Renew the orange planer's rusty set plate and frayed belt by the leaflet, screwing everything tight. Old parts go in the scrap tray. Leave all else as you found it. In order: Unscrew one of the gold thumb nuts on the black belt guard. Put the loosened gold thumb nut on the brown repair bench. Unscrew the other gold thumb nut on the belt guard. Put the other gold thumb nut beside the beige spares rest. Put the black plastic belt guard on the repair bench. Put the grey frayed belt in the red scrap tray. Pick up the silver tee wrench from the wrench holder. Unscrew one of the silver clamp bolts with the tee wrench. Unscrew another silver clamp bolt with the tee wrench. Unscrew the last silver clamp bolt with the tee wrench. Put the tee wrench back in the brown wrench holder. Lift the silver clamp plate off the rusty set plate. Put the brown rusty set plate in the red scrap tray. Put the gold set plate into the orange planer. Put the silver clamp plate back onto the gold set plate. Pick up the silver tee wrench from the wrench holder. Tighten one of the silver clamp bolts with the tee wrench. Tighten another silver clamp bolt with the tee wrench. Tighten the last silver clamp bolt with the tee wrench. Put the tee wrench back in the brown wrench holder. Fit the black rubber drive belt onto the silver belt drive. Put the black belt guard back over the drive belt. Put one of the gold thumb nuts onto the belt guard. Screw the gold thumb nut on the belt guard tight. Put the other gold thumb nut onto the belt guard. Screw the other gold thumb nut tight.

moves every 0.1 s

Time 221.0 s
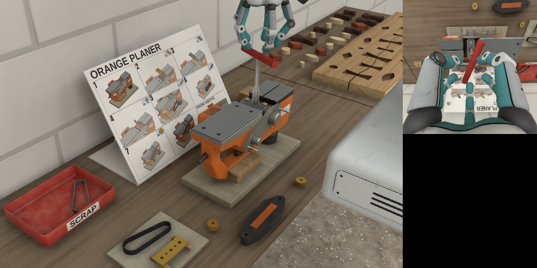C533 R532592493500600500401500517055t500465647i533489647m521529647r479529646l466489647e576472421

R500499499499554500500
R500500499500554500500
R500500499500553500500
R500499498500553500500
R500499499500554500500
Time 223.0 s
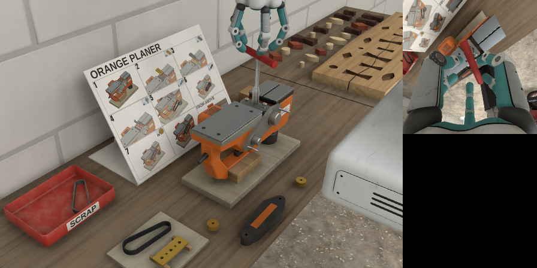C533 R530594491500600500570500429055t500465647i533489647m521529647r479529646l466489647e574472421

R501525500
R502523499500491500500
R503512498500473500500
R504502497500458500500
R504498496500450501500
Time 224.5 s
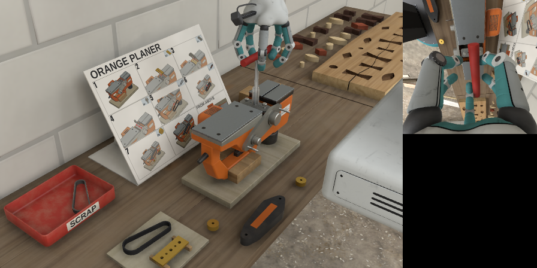C533 R534602492500600500505500600055t500465647i534489647m521529647r479529646l466489647e574474425

R502500504500447500500
R501500504500447500500
R500499503500447500500
R499499503500447500500
R499499503500447500500
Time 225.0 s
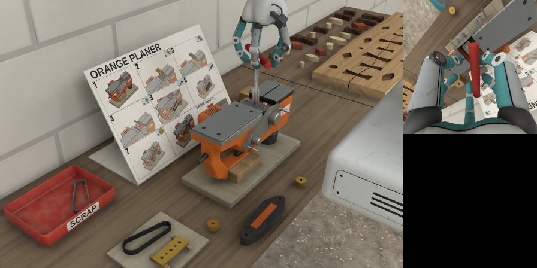C533 R534602494500600500420500560055t500465647i534489647m521529647r479529646l466489647e573475426

R498499502500447500500
R498499501501447500500
R497499500501447500500
R497499500500447500500
R497499499500447500500
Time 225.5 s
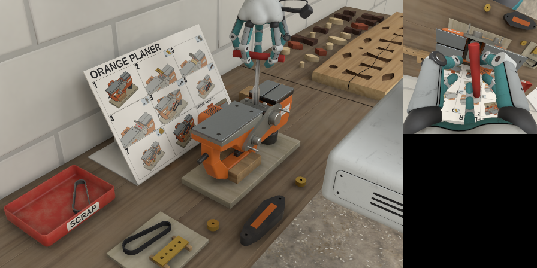C533 R532602495500600500406500467055t500465647i534489647m521529647r479529646l466489647e572475427

R497499499500447500500
R497499498500447500500
R497499497500447500500
R498499496500447501500
R500499496500447501500
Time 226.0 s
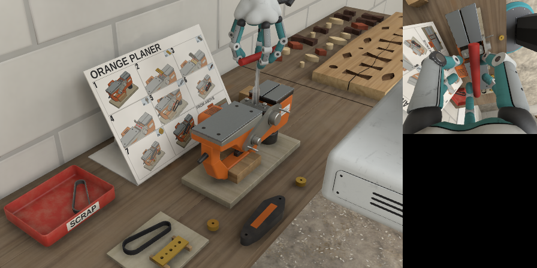C533 R530602494500600500475500403055t500465647i534489647m521529647r479529646l466489647e571475427

R501499496500450500500
R500499496501455500500
R500499497500472500500
R501499499500490500500
hold
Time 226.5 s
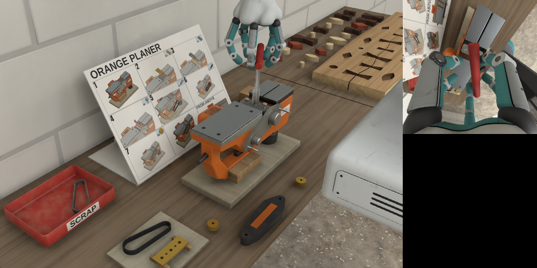C533 R529602492500600500537500407055t500465647i534489647m521529647r479529646l466489647e571475426

hold
R501481499
R501465499500502500500
R501470499500510500500
R501487500500521500500
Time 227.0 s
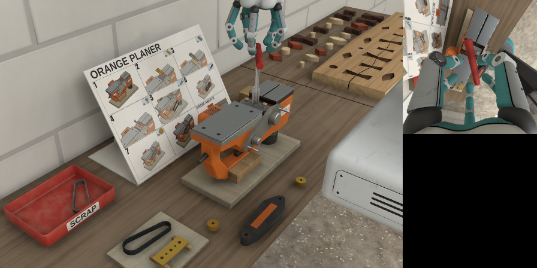C533 R530592492500600500531500405055t500465647i534489647m521529647r479529646l466489647e574472421

R501497501500536499500
R501499500500546499500
R501499499500550499500
R501499500500551499500
R500500500501552499500
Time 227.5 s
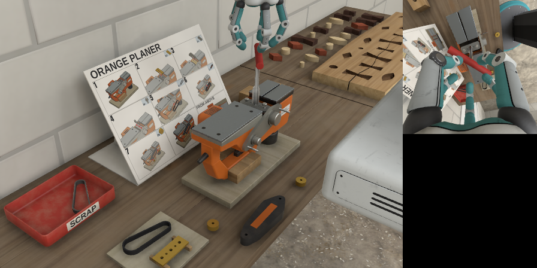C533 R529592492502600500453500412055t500465647i534489647m521529647r479529646l466489647e574472421

R500500500501552499500
R501499499501551498500
R501499500501551498500
R501499500502552499500
R501500500502552499500
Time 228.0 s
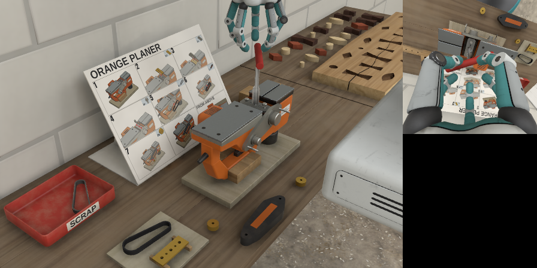C533 R529592493504600499401504488055t500465647i534489647m521529647r479529646l466489647e573473422

R501500499502551499500
R500500500502551498500
R501499500502552498500
R501499500503552498500
R501499500503551499500
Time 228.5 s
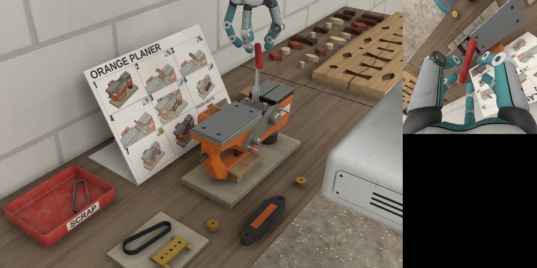C533 R529592493507600499433505574055t500465647i534489647m521529647r479529646l466489647e572473423

R501499499504551499500
R501499500504551498500
R500499500504551498500
R500499500504551499500
R501499499504552499500
